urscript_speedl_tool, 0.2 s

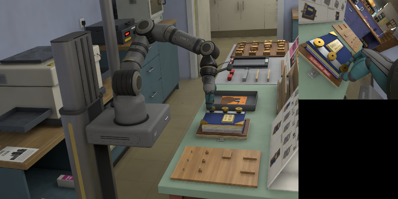R 183 513 1277, 0 100 1, -29 1 -96, 19, tips 12 16 105, 13 57 105, 6 38 52. Base. Camera 588, -3 34 94, 99 10 0

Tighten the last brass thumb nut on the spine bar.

speedl(in_tool([0.002, -0.002, -0.005, -0.02, 0.00, -1.95]), a=5)
rq_move(197)
set_thumb([0.001, 0.007, 0.000])
set_index([0.000, 0.012, 0.000])
set_middle([0.000, -0.003, 0.022])
set_base([0.000, 0.000, 0.00])
